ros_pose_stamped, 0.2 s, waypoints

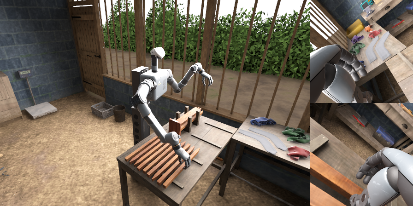R 549 -495 856, 0 -1 -100, 98 -22 0, 32, tips 17 23 124, 26 71 124, 6 71 124, -15 71 121. L 478 378 1169, 19 -4 -98, -96 18 -20, 32, tips 17 -23 123, 26 -71 125, 6 -71 124, -15 -72 121. Base. Camera 804 -1440 1815, -41 80 -44, 89 46 0
right_pose: {position: {x: 0.5494, y: -0.4953, z: 0.8563}, orientation: {x: 0.780, y: 0.626, z: -0.003, w: 0.001}}
right_gripper: {position: 0.0317}
right_thumb: {thumb_x: 0.0170, thumb_y: 0.0226, thumb_z: 0.1238}
right_index: {index_x: 0.0257, index_y: 0.0707, index_z: 0.1243}
right_middle: {middle_x: 0.0056, middle_y: 0.0708, middle_z: 0.1245}
right_ring: {ring_x: -0.0148, ring_y: 0.0712, ring_z: 0.1209}
left_pose: {position: {x: 0.4782, y: 0.3776, z: 1.1689}, orientation: {x: -0.637, y: 0.764, z: -0.076, w: 0.062}}
left_gripper: {position: 0.0320}
left_thumb: {thumb_x: 0.0166, thumb_y: -0.0225, thumb_z: 0.1233}
left_index: {index_x: 0.0257, index_y: -0.0709, index_z: 0.1246}
left_middle: {middle_x: 0.0056, middle_y: -0.0712, middle_z: 0.1241}
left_ring: {ring_x: -0.0148, ring_y: -0.0719, ring_z: 0.1211}
base: {forward: 0.0000, left: 0.0000, turn_left: 0.000}

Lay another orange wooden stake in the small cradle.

right_pose: {position: {x: 0.5504, y: -0.4970, z: 0.8403}, orientation: {x: 0.779, y: 0.627, z: -0.003, w: 0.001}}
right_gripper: {position: 0.0314}
right_thumb: {thumb_x: 0.0167, thumb_y: 0.0231, thumb_z: 0.1229}
right_index: {index_x: 0.0253, index_y: 0.0698, index_z: 0.1243}
right_middle: {middle_x: 0.0056, middle_y: 0.0709, middle_z: 0.1245}
right_ring: {ring_x: -0.0145, ring_y: 0.0708, ring_z: 0.1208}
left_pose: {position: {x: 0.4783, y: 0.3767, z: 1.1698}, orientation: {x: -0.637, y: 0.764, z: -0.076, w: 0.062}}
left_gripper: {position: 0.0322}
left_thumb: {thumb_x: 0.0167, thumb_y: -0.0222, thumb_z: 0.1233}
left_index: {index_x: 0.0253, index_y: -0.0712, index_z: 0.1247}
left_middle: {middle_x: 0.0056, middle_y: -0.0714, middle_z: 0.1242}
left_ring: {ring_x: -0.0149, ring_y: -0.0717, ring_z: 0.1211}
